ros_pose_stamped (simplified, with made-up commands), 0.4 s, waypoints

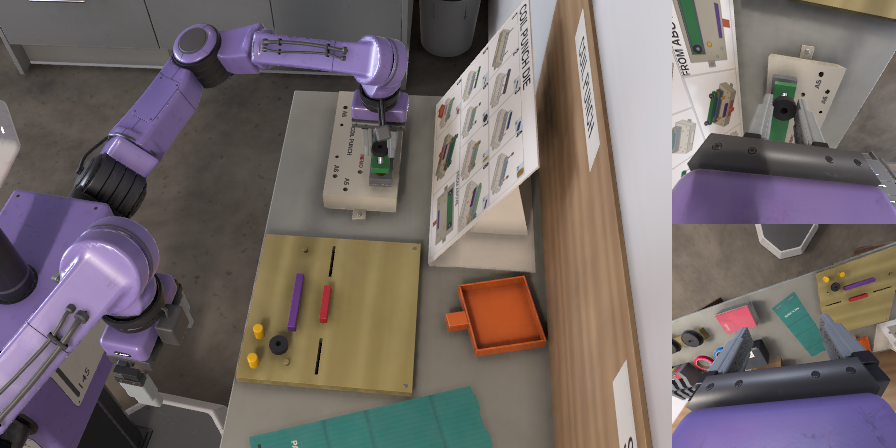R 346 -101 354, 0 1 -100, 1 100 1, 94. L 495 478 121, 0 0 -100, -100 -7 0, 32. Base. Camera 677 -423 1148, -18 56 -81, 97 23 -6
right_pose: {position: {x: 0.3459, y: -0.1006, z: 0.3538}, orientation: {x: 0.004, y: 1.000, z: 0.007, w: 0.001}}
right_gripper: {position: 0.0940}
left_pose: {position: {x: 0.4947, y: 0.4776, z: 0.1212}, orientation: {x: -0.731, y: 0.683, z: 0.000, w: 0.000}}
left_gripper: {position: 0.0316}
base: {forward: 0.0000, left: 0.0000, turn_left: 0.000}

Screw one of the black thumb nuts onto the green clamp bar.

right_pose: {position: {x: 0.3460, y: -0.1005, z: 0.3538}, orientation: {x: 0.004, y: 1.000, z: 0.007, w: 0.001}}
left_pose: {position: {x: 0.4950, y: 0.4778, z: 0.1101}, orientation: {x: -0.731, y: 0.683, z: 0.000, w: 0.000}}
left_gripper: {position: 0.0000}
base: {forward: -0.0002, left: 0.0000, turn_left: 0.000}
